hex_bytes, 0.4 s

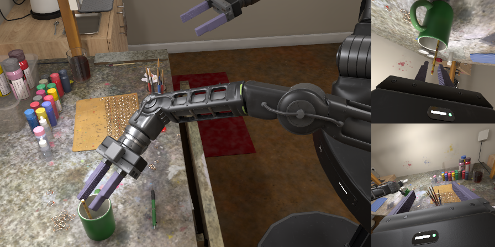R 16 447 990, -87 34 -37, -37 6 93, 110. L -222 631 474, -57 45 -69, 78 4 -62, 30. Camera 783, -1 65 76, 100 1 0

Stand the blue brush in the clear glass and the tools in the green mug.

8008008008008008000017C68156C67C98D27A1BB1
